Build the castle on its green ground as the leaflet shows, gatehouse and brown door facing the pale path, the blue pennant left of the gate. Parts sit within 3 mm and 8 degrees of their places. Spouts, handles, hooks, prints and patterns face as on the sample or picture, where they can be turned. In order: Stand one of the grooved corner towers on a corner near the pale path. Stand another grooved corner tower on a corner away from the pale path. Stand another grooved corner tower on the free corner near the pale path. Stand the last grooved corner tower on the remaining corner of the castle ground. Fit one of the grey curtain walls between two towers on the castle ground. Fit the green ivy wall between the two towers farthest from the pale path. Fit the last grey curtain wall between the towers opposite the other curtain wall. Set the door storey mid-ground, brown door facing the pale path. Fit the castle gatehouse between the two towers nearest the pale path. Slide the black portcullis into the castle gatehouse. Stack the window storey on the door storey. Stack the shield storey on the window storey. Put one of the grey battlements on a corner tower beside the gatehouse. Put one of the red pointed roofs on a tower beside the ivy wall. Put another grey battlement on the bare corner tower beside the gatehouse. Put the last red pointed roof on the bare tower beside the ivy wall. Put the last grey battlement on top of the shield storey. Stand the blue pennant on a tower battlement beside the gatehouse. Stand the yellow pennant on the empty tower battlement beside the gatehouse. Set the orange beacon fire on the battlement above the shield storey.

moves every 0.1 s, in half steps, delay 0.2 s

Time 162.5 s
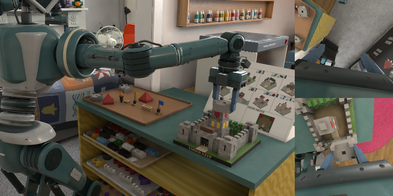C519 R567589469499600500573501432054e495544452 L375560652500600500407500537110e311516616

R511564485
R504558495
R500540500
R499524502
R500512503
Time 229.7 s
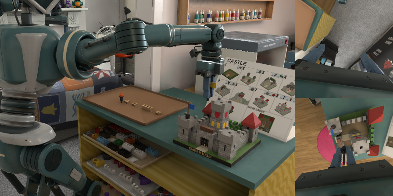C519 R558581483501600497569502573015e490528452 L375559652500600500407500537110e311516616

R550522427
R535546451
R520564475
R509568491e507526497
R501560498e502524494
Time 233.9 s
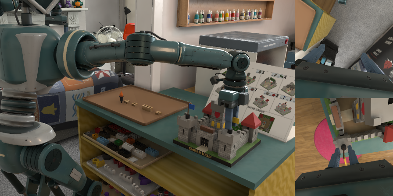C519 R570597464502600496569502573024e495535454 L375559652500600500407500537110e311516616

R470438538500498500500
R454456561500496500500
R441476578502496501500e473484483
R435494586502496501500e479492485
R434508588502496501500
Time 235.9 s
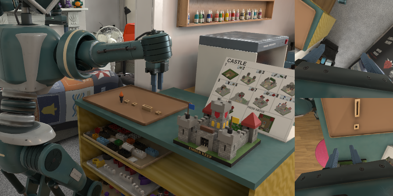C519 R508596546502600497557501582034e510541473 L375559652500600500407500537110e311516616

R434516588502496501500
R434518588502494501500e522594624
R434518588502494501500e507570628
R433516590e498544626
R433516587500496503500e493518613
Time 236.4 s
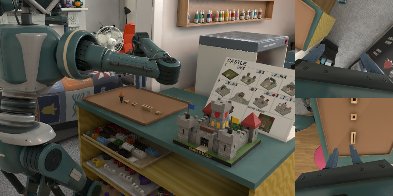C519 R491600570501600498553501584034e519565504 L375559652500600500407500537110e311516616

R433518587502494501500e488498605
R438520583502494501500e482488600
R443524575
R455530559502496501500
R467536543
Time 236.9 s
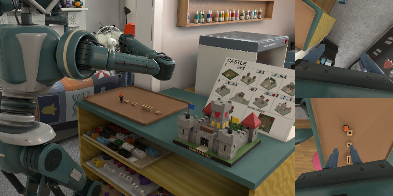C519 R475606592501600498550501586034e515567532 L375560652500600500407500537110e311516616

R482532524
R493524510
R499514502
hold
hold
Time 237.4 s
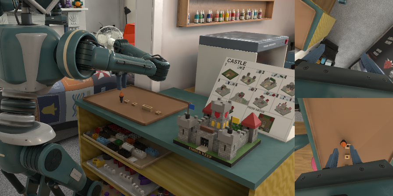C519 R470613598501600498549501587034e512571539 L375559652500600500407500537110e311516616

hold
R500502500500496500500
R497508500500494500500
R497526500499492502500
R498540499499492502500
R501544498
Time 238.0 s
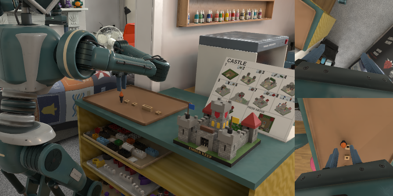C519 R469615598500600498546501589034e511572538 L375560652500600500407500537110e311516616

R500538500
R500526500
R500518500
R500510500
hold
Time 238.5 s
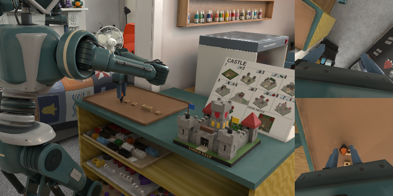C519 R470624598500600498544502590034e511575537 L375560652500600500407500537110e311516616

hold
R500498500500500500482
hold
hold
hold
hold
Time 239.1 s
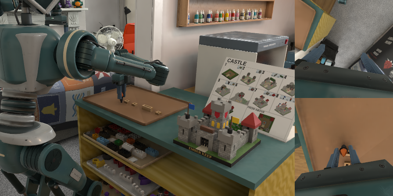C519 R470624598500600498544502590024e511575537 L375560652500600500407500537110e311516616

R500490500
R501478498
R506464495500500500504
R515456486
R535452466500502500500
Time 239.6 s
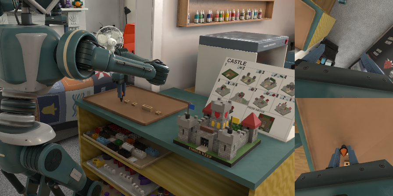C519 R470620598500600498544502590023e511574537 L375560652500600500407500537110e311516616

R553454444500506500500
R567460430500506500500
R574468425498506499500
R576470422498506499500
R576470422500508500500
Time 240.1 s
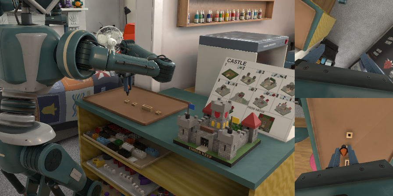C519 R482609585500600499547501588023e518566518 L375559652500600500407500537110e311516616

R575470423500508500500
R575472423498506499500
R576470422498506499500
R575470423499506502500
R576470422499506502500
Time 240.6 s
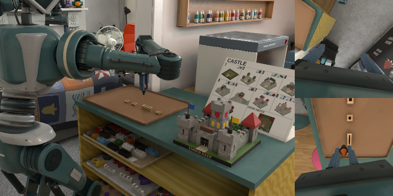C519 R502602564500600498553501585023e518554490 L375560652500600500407500537110e311516616

R575472423498506499500
R575470423500506497500e466470431
R576470422500508500500
R576470422500508500500
R578470423498506499500
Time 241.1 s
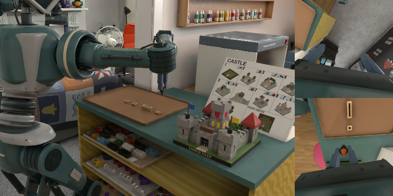C519 R522593544500600498557501582023e509545469 L375559652500600500407500537110e311516616

R575470423498506499500
R575470423498506499500
R576470422498508499500
R578470423500508500500e489498487
R578470423500506500500e495502494
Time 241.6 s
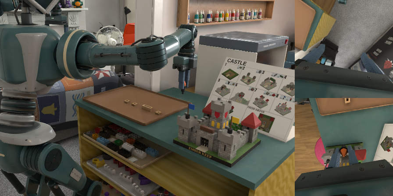C519 R542585523499600498562502578023e502540461 L375560652500600500407500537110e311516616

R575472423498506499500e500504500
R571476425498506499500e506488509
R566482432498506499500e506482512
R554496445
R542510459498504499500
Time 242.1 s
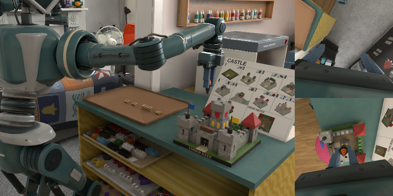C519 R561578502498600499567502574023e502539461 L375560652500600500407500537110e311516616

R526518477
R511518491
hold
hold
R500500500
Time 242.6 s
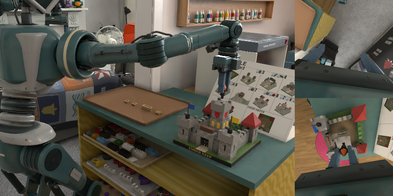C519 R569581494499600498569502573023e504539463 L375560652500600500407500537110e311516616

hold
hold
R500504500503502500500
R498506499503504500500
R498508499502504501500
R498510499502504501500
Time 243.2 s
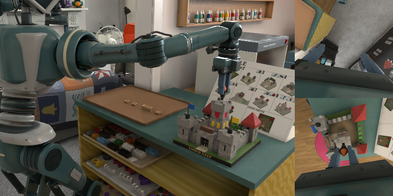C519 R569581494499600499570501572023e503539462 L375560652500600500407500537110e311516616

R500512500
R500512500500502500500
R500512500
R500510500
R500510500
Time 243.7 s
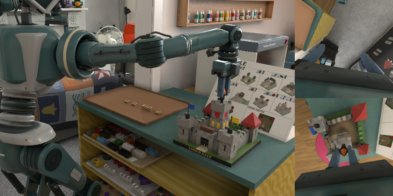C519 R569584494499600499571501570023e503539462 L375560652500600500407500537110e311516616

R500510500
R500510500
R500508500
R500506500
hold
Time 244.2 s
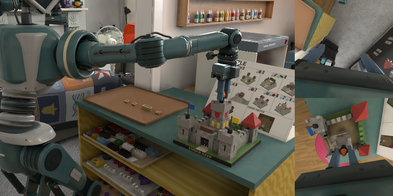C519 R569587494499600500571501570023e503539461 L375559652500600500407500537110e311516616

hold
R500500500
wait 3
R500500500500500500510
R500500500500500500509
hold
hold
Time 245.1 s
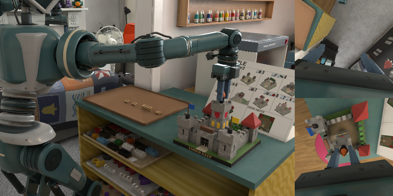C519 R569587494499600499571501570033e503539461 L375560652500600500407500537110e311516616

R500498500500500500540
R500492500500500500540
R500478500500500500540
R500460500500500500540
R500444500500500500533
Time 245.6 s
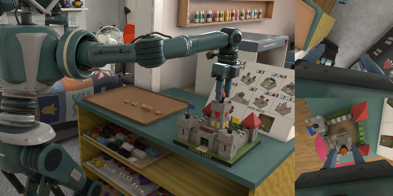C519 R569585494499600500571501570053e503539462 L375559652500600500407500537110e311516616

R501432498
R501428498e504474515
R500438500e499462514
R500454500e499468512
R500470500e501480508
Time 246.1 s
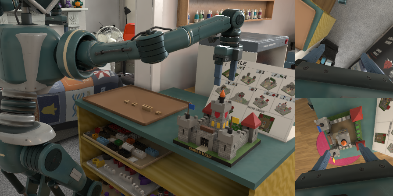C519 R569568494499600500571501570086e504533465 L375560652500600500407500537110e311516616

R500482500e499486504
Re499492502
hold
hold
hold
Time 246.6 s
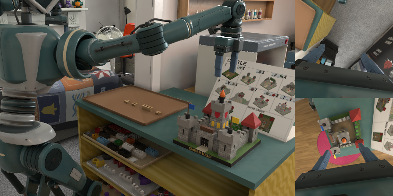C519 R569563494499600500571501570086e504530466 L375560652500600500407500537110e311516616

hold
hold
hold
hold
hold
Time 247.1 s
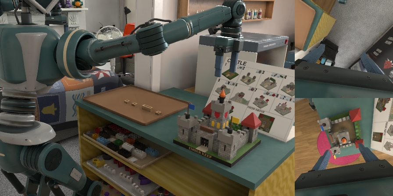C519 R569563494499600500571501570086e504530466 L375560652500600500407500537110e311516616

hold
hold
hold
hold
hold
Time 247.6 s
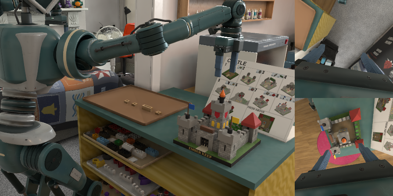C519 R569563494499600500571501570086e504530466 L375560652500600500407500537110e311516616

done
